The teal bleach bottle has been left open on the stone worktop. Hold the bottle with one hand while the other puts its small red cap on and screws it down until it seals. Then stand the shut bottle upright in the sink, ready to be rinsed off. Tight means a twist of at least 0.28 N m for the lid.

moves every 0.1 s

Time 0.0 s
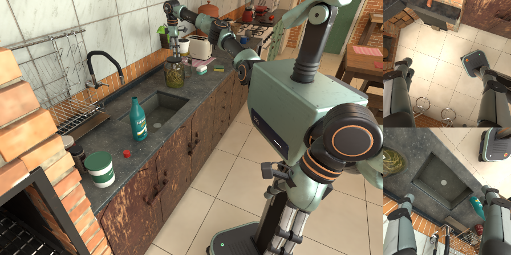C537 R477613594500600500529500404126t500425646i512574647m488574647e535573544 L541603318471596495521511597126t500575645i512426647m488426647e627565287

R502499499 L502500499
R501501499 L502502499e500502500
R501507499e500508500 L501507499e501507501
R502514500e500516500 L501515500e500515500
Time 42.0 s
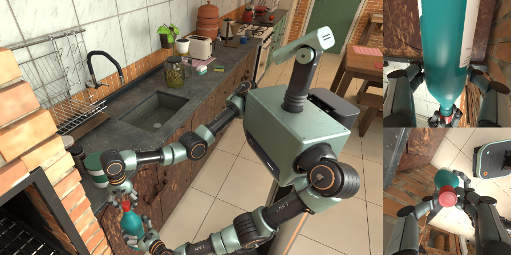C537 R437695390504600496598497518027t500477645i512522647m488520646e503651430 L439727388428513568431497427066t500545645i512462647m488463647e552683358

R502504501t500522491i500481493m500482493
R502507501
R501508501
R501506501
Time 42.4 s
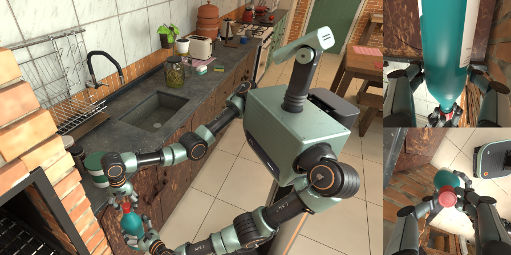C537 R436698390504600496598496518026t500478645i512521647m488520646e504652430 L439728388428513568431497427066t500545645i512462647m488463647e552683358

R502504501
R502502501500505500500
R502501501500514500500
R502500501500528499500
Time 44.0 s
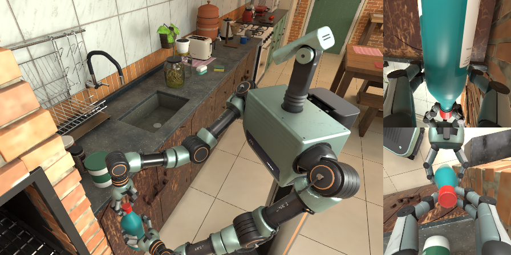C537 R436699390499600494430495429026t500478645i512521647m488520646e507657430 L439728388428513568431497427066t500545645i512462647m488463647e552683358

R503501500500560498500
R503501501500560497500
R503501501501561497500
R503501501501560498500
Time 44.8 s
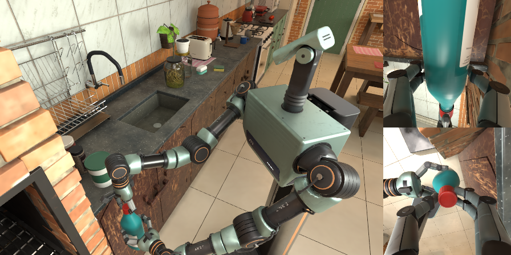C537 R437699390500600497429502570026t500478645i512521647m488520646e507656429 L439728388428513568431497427066t500545645i512462647m488463647e552683358

R502501501501553498500
R501501501501545498500
R501501501501537498500
R502501501501529499500
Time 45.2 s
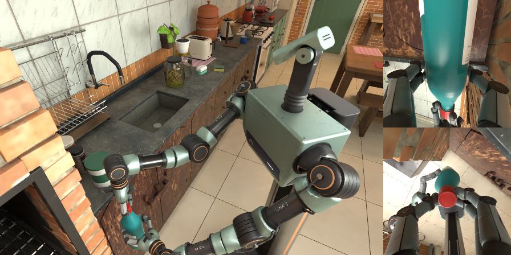C537 R437700389501600498484502599026t500478645i512521647m488520646e506654429 L439728388428513568431497428065t500544645i512462647m488463647e551683358

R502500502501523499500
R502500501500516499500
R502500502500509500500
hold
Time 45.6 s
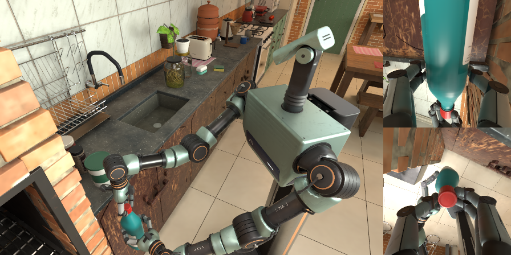C537 R437700389502600498505502600026t500478645i512521647m488520646e505654429 L439728388429513569430497428064t500544646i512462647m488463647e551682357

hold
hold
Rt500512496i500491497m500491497
Rt500499500i500499500m500499500
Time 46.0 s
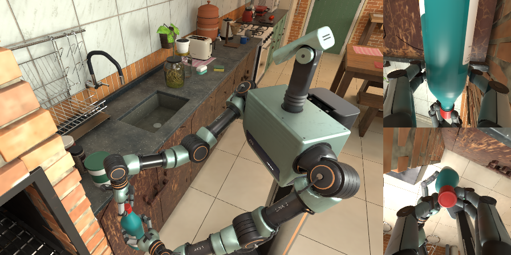C537 R437700389501600498506502600026t500477645i512521647m488520646e506654429 L439728388429513569430497428064t500544646i512462647m488463647e551682357

Rt500499500i500501500m500501500
Rt500498500i500503500m500503500
Rt500498500i500504500m500504500
Rt500493500i500509500m500509500
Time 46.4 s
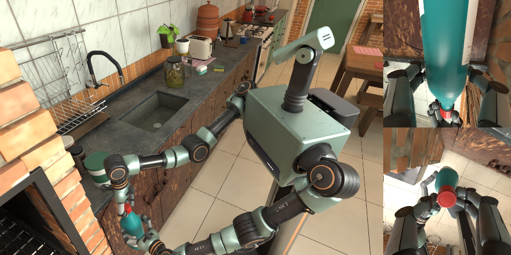C537 R437700390502600498507502600032t500474645i512524647m488522646e506654429 L439727388428513568431497428064t500544645i512462647m488463647e552683358

Rt500489500i500510500m500510501
Rt500491500i500508500
Rt500496500i500504500m500505500
hold
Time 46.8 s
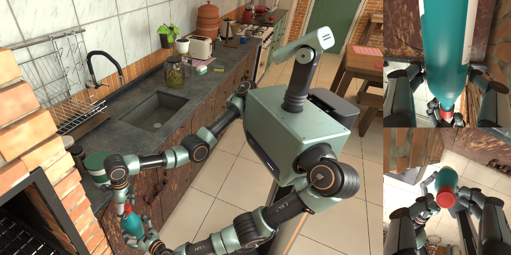C537 R437700390502600498507502600051t500465646i512533647m488532647e506654429 L439727388428513568431497427064t500544645i512462647m488463647e552683358

Rt500501500
hold
R501498501497496498500
R501498501492489496500
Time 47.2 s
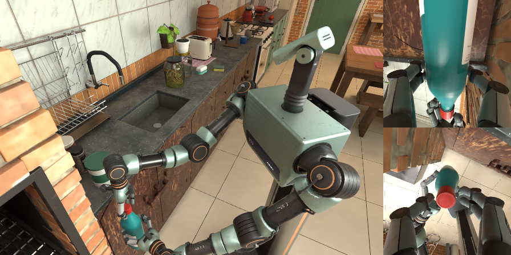C537 R437700390503600497506503600051t500465646i512533647m488533646e505654430 L439727388428513568431497427064t500544645i512462647m488463647e552683358

R501498503485482497500
R502499504479477500500
R502499505478473507500
R502499504480471514500
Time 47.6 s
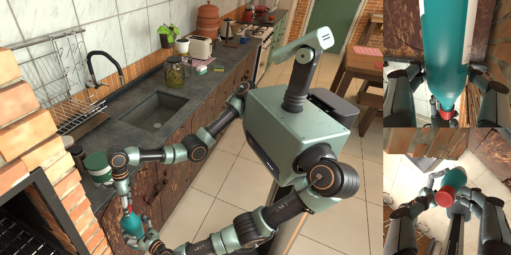C537 R437700390506596474476527593051t500465646i512533647m488533646e505661437 L439728388428513568431497427064t500544645i512462647m488463647e552683358

R503499502483471520500
R503499501488472524500
R503499501491472526500
R503499502494472525500
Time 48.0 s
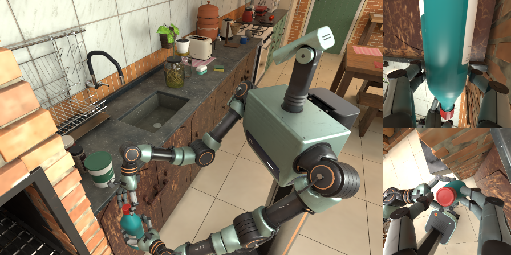C537 R437700390489588454428524565051t500465646i512533647m488533646e514673442 L439727388428513568431497427064t500544645i512462647m488463647e552683358

R502499502495474523500
R502499502495478519500
R502499501495481515500
R502499501495484512500
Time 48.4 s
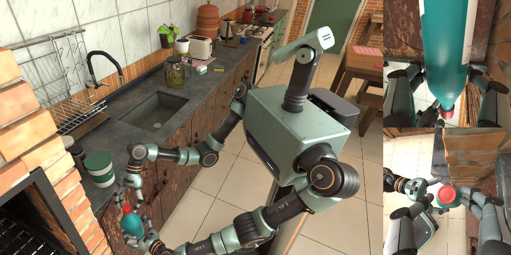C537 R437700391482581445408506539051t500465646i512533647m488533646e519679446 L439727388428513568431497427064t500544645i512462647m488463647e552683358

R501499501496490508500
hold
hold
R501498500500500500500
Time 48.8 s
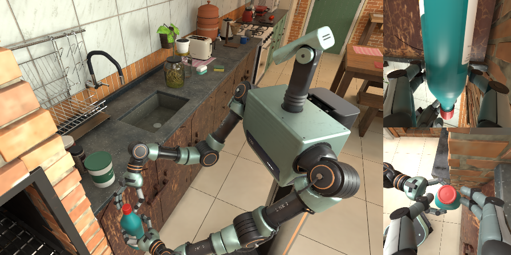C537 R437700391482579441406503533051t500465646i512533647m488533646e520680448 L439727388428513568431497427064t500544645i512462647m488463647e552683358

hold
Rt500505500i500495500m500495500
hold
Rt500505500i500495500
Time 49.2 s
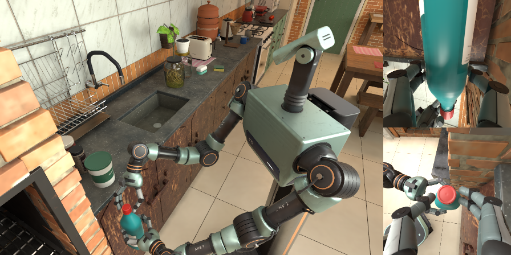C537 R437700391482579441406503533043t500469646i512529647m488529646e519680448 L439728388428513568431497427064t500544645i512462647m488463647e552683358

Rt500505500i500494500m500495500
Rt500505500i500494500m500495500
Rt500505500i500494500
Rt500505500i500494500m500495500
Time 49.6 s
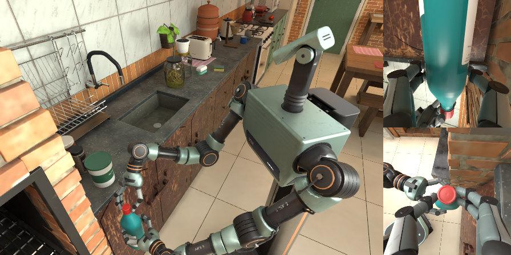C537 R437700391482579441406503533033t500474646i512524647m488524646e519680448 L439728388428513568431497427064t500544645i512462647m488463647e552683358

Rt500505500i500494500m500495500
Rt500500499i500500499
Rt500502499i500498499m500500501
Rt500510496i500492497m500495498
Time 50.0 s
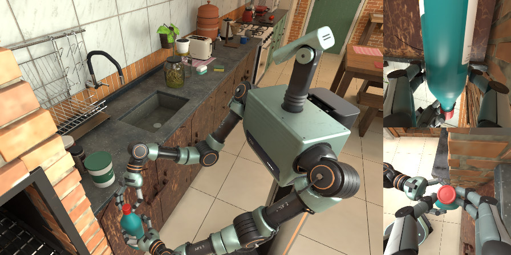C537 R437700391482579441406503533031t500474646i512523647m488522647e519680448 L439728388428513568431497427064t500544645i512462647m488463647e552683358

Rt500519494i500485496m500488496
Rt500524490i500480493m500483493
Rt500523491m500484494
hold
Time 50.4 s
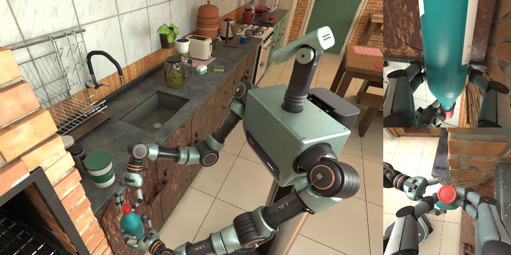C537 R437700391482579441406503533027t500477645i512522647m488520646e519680448 L439727388428513568431497427064t500544645i512462647m488463647e552683358

hold
hold
hold
hold
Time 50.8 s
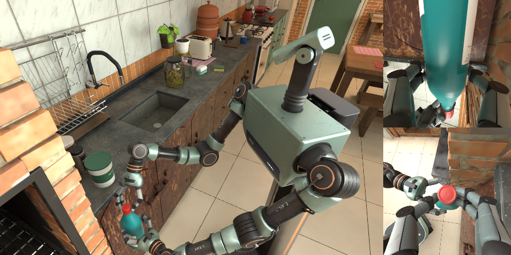C537 R437700391482579441406503533027t500477645i512522647m488520646e519680448 L439727388428513568431497427064t500544645i512462647m488463647e552683358

hold
hold
hold
hold
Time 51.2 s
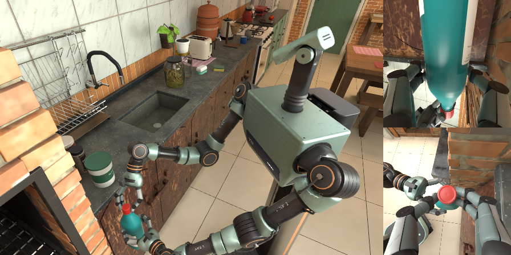C537 R437700391482579441406503533027t500477645i512522647m488520646e519680448 L439727388428513568431497427064t500544645i512462647m488463647e552683358

hold
hold
hold
hold
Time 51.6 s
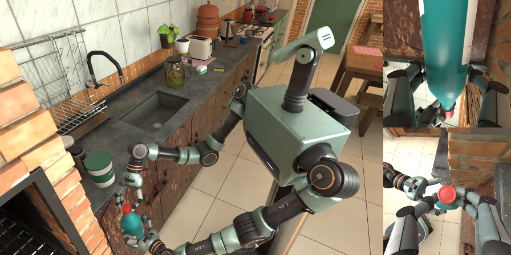C537 R437700391482579441406503533027t500477645i512522647m488520646e519680448 L439727388428513568431497427064t500544645i512462647m488463647e552683358

hold
Lt500487499i500510499m500510499
Lt500499500i500501500m500501500
Lt500502500i500499500m500499500
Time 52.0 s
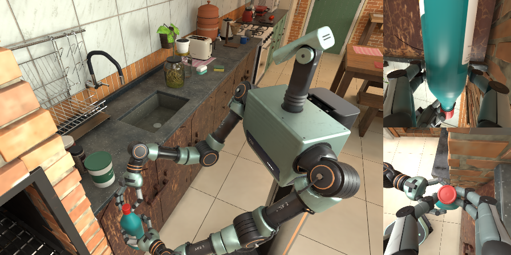C537 R437700391482579441406503533027t500477645i512522647m488520646e519680448 L439727388428513568431497427067t500545646i512461647m488462647e552683358

Lt500502500i500497500m500497500
Lt500503500i500496500m500496500
R501496499 Lt500507500i500490500m500489500
Lt500515500i500483500m500482500
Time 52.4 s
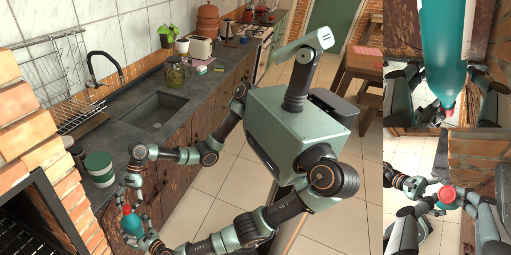C537 R437700391482579442406503533027t500477645i512522647m488520646e520680448 L439727388428513568431497427075t500549646i512457647m488458647e552683358

Lt500518500i500479500m500479500
Lt500512500
Lt500506499
hold
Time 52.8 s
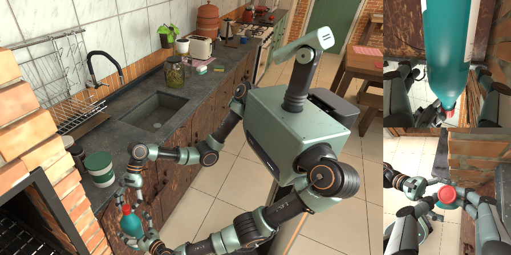C537 R437700391482579442406503533027t500477645i512522647m488520646e519680448 L439727388428513568431497427111t500565646i512437647m488437647e552683358

Lt500501500
Lt500500501
R502497501 Lt500500501
L505498497t500499500
